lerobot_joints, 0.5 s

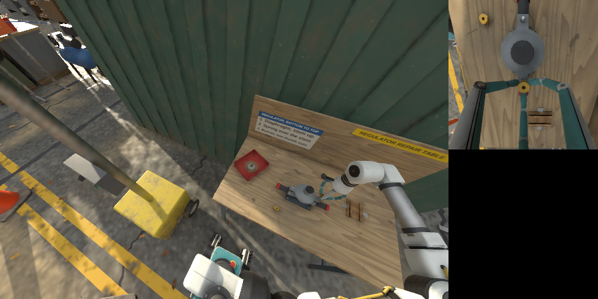R joints 122 58 -113 83 -76 93 -124, 572 -345 140, -1 0 -100, 84 -54 -1, 22, tips 0 -16 198, 15 9 199, -15 10 199. Torso joints 288. Base. Camera 119 22 943, 52 25 -82, 42 -91 -1
{"j1.pos": 122.5, "j2.pos": 57.6, "j3.pos": -112.8, "j4.pos": 83.3, "j5.pos": -76.1, "j6.pos": 92.9, "j7.pos": -124.3, "grip.pos": 12, "thumb_x.pos": 0.0, "thumb_y.pos": -16.3, "thumb_z.pos": 198.3, "index_x.pos": 15.3, "index_y.pos": 9.1, "index_z.pos": 199.1, "middle_x.pos": -14.9, "middle_y.pos": 9.6, "middle_z.pos": 198.6, "t1.pos": 288.3, "forward.pos": 0.0, "left.pos": 0.0, "turn_left.pos": 0.0}

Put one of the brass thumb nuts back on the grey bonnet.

{"j1.pos": 122.3, "j2.pos": 57.8, "j3.pos": -112.8, "j4.pos": 83.5, "j5.pos": -76.2, "j6.pos": 92.6, "j7.pos": -124.6, "grip.pos": 4, "thumb_x.pos": 0.0, "thumb_y.pos": 1.7, "thumb_z.pos": 192.3, "index_x.pos": -10.0, "index_y.pos": -5.4, "index_z.pos": 188.1, "middle_x.pos": 8.8, "middle_y.pos": -4.5, "middle_z.pos": 188.6, "t1.pos": 288.3, "forward.pos": 0.1, "left.pos": -0.1, "turn_left.pos": 0.0}
